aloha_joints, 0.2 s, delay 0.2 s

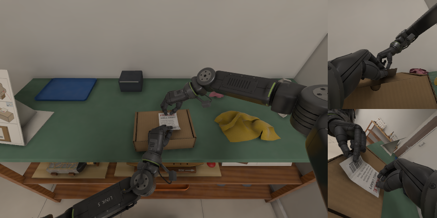R joints 87 30 -102 76 141 -48 -72, 550 -21 95, -1 24 -97, -4 97 24, 8, tips 13 29 104, 20 50 105, 5 50 105, -8 33 56, -18 33 50. L joints 13 26 -61 117 -74 -47 116, 464 -25 97, 76 -54 -36, -54 -21 -82, 0, tips 13 -35 104, 14 -43 105, 5 -38 53, -9 -36 47, -18 -35 43. Torso joints 652. Base. Head 0 46. Camera 134 0 544, 70 0 -72, 0 -100 0
[0.228, 0.447, -1.063, 2.035, -1.283, -0.816, 2.022, 0.00, 0.013, -0.035, 0.104, 0.014, -0.043, 0.105, 0.005, -0.038, 0.053, -0.009, -0.036, 0.047, -0.018, -0.035, 0.043, 1.524, 0.528, -1.788, 1.329, 2.453, -0.831, -1.249, 0.10, 0.013, 0.029, 0.104, 0.020, 0.050, 0.105, 0.005, 0.050, 0.105, -0.008, 0.033, 0.056, -0.018, 0.033, 0.050, 0.652, 0.000, 0.000, 0.000, 0.000, 0.798]

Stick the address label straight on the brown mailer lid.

[0.229, 0.446, -1.063, 2.029, -1.285, -0.814, 2.027, 0.00, 0.015, -0.042, 0.102, 0.015, -0.035, 0.102, 0.005, -0.038, 0.053, -0.009, -0.036, 0.047, -0.018, -0.035, 0.043, 1.499, 0.521, -1.782, 1.313, 2.447, -0.827, -1.267, 0.10, 0.013, 0.029, 0.105, 0.020, 0.050, 0.105, 0.005, 0.050, 0.105, -0.008, 0.033, 0.056, -0.018, 0.033, 0.050, 0.652, 0.000, 0.000, 0.000, -0.001, 0.798]
